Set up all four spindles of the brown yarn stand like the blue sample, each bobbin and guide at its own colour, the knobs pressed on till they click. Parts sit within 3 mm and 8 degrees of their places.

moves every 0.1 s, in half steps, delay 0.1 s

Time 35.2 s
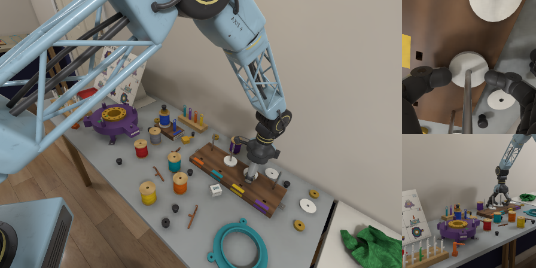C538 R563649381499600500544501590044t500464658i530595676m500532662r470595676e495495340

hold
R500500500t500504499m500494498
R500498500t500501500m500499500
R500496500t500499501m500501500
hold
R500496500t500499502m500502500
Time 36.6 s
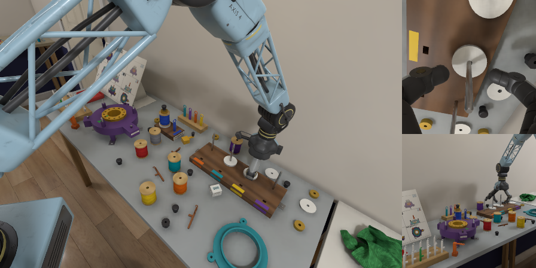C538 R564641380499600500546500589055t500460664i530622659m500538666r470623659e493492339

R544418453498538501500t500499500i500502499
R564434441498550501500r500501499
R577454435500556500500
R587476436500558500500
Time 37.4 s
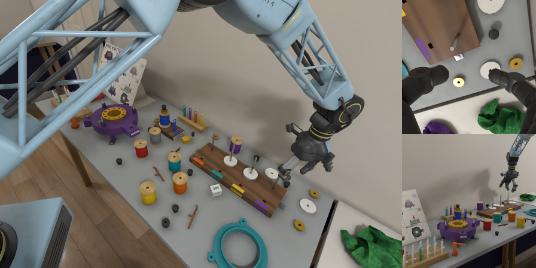C538 R593625359499600499592501539056t500460663i530625657m500538666r470625657e498492332

R594548469499544498500
R573560477499532498500
R551566487501522497500
R528560492501512497500
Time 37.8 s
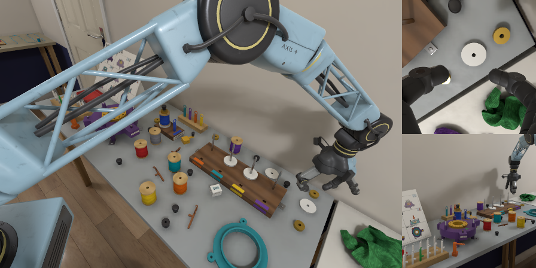C538 R612636353499600499599501510056t500460663i530625657m500538666r470625657e512513332

R514552496
R506536498
R500522500502500499500
R498508501
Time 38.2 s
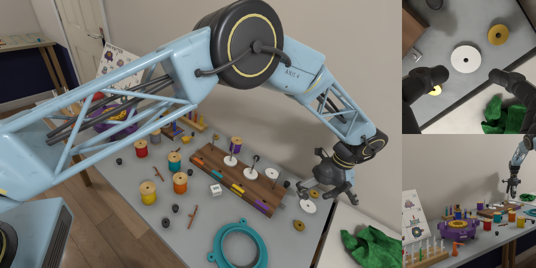C538 R614644353499600499600501508056t500460663i530625657m500538666r470625657e515518332

hold
R500500500
hold
R499500498
R498506497
R495516496
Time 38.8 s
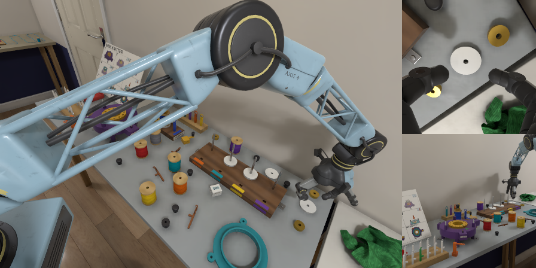C538 R614645353499600500600501508056t500460663i530625657m500538666r470625657e515518332

R495530496499502498500
R495540496
R498542497
R499536498
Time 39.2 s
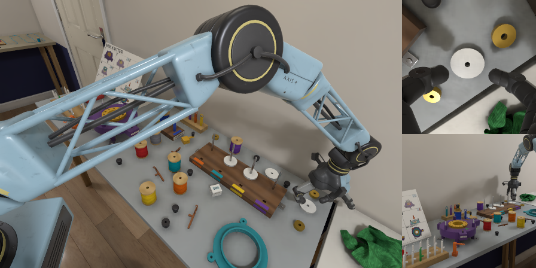C538 R613650352500600499600500507056t500460663i530625657m500538666r470625657e515520332

R500524500
R498514501
R500506500
hold
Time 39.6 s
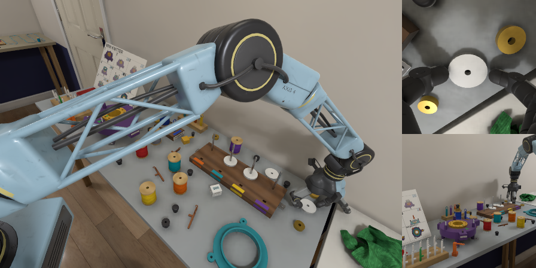C538 R613656352500600499600500507056t500460663i530625657m500538666r470625657e517524333

hold
R500502500500498500500t500504495m500496495
Rt500505495m500495495
R500502500m500495495
Rm500496498
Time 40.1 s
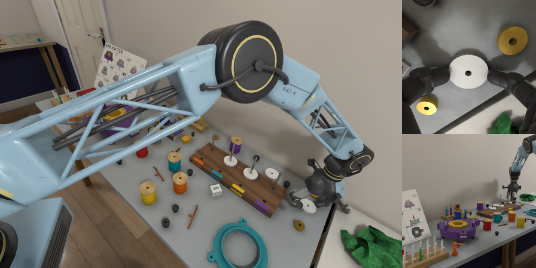C538 R613657352500600499600500508048t500463659i530625657m500534661r470625657e517524333

Rm500496499
Rm500499500
R500498500t500499504i500499501m500497499r500498501
Rt500502503i500495504m500494498r500493506
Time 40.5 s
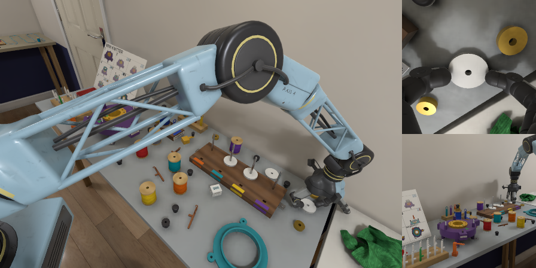C538 R613657352500600499600500508046t500463658i530625657m500532660r470625657e517524333

R500496500i500492507r500493506
Rt500503498i500492506m500494498r500492506
R500498500i500492506r500492506
Rt500504497i500492506m500494498r500492506
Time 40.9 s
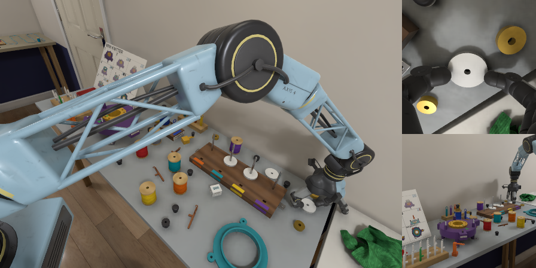C538 R613656352500600499600500508045t500463661i530618663m500531660r470618663e517524333

Ri500492505r500492505
Ri500492505r500492505
Ri500492505r500492505
Ri500492505r500492505
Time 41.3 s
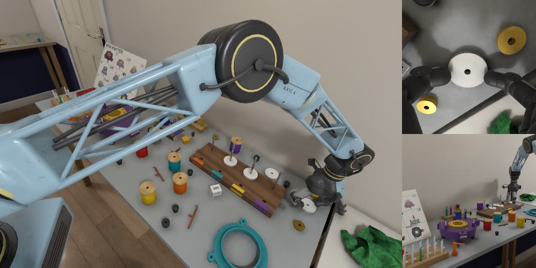C538 R613656352500600499600500508044t500463660i530608669m500531660r470608669e517524333

R498498501t500505498i500492504m500493498r500492505
R498488501t500507497i500495502m500489496r500494503
R497476499t500508497i500496502m500488496
R499450498i500495502r500497501
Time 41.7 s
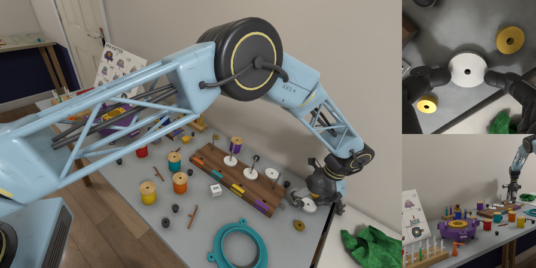C538 R613655352501600499600499508044t500463660i530601673m500531660r470601674e516523333

R497426499i500495502r500496502
R489400505500502500500
R473392510500506500500t500508496i500498501
R454394517500512500500
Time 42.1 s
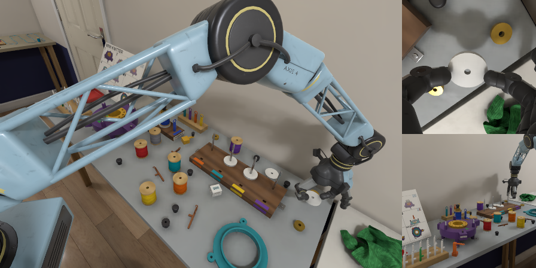C538 R611639353501600499600499507044t500463660i530596676m500531660r470596676e510510332

R433406526501516502500
R417426533501520502500
R408446537498522501500
R409466536498522501500
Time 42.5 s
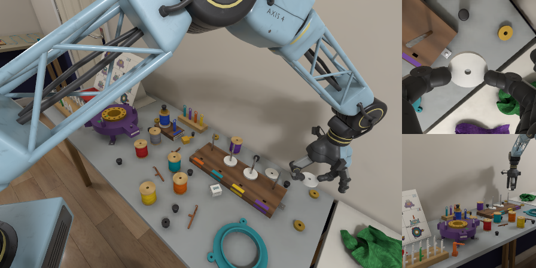C538 R600622357501600500600499497044t500464659i530595676m500531660r470595676e500496334

R421478533498518501500
R443500522499514503500
R461520517499508503500
R482528509
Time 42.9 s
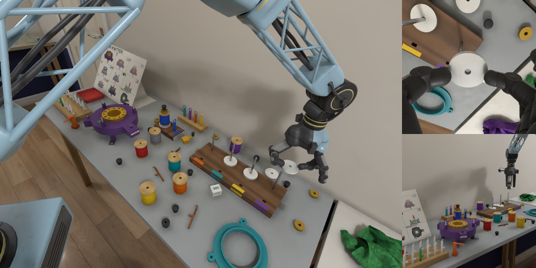C538 R583618363501600500598499483044t500464659i530595676m500531660r470595676e487487339

R493520504500502500500
R499510498
hold
R500500500
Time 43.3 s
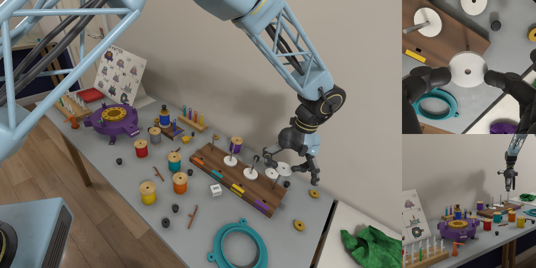C538 R582622364501600499598499481044t500464659i530595676m500531660r470595676e487488340

hold
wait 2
R500502500
R500506500499500503500
R500508500
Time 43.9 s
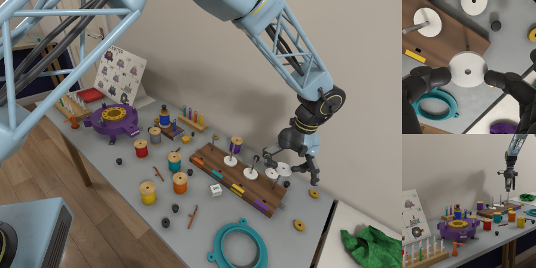C538 R582622364500600499598500482044t500464659i530595676m500531660r470595676e488488340

R500510500
R498508501
R498508501
R500510500
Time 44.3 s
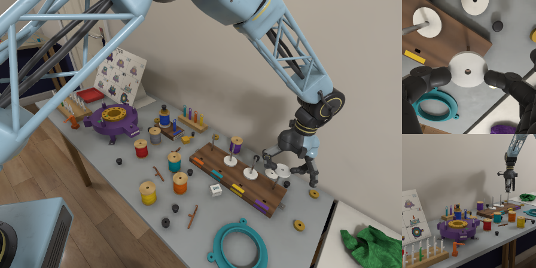C538 R582624364499600499598500481044t500464659i530595676m500531660r470595676e489489341

R499510498
R499508498
hold
hold
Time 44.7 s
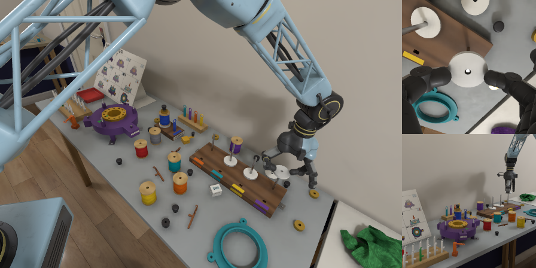C538 R582626364499600499598500481044t500464659i530595676m500531660r470595676e489490341

hold
R500508500
R500522500
R500546500
R500562500
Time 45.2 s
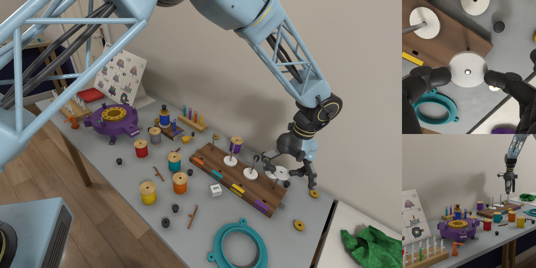C538 R582629364499600499598500481044t500464659i530595676m500531660r470595676e491493342

R500572500
R500570500
R498562501
R498548501
